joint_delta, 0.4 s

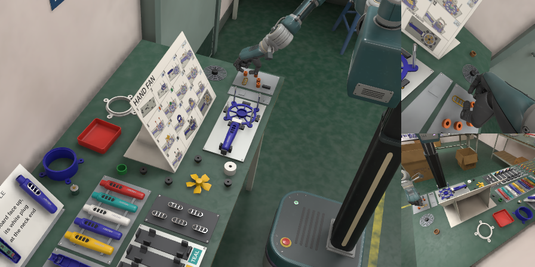R joints 82 65 -123 117 19 -46 89, 468 -233 797, 0 0 -100, 100 2 0, 9, tips 17 29 106, 18 64 108, 6 43 74, -10 40 65, -21 39 59. Torso joints 707. Base. Camera 197 1239 1963, 20 -67 -72, -94 -34 5

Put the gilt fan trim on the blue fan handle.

R479493504485481508514501t500500500i500501500m500500500r500500501l500500501 B500500500
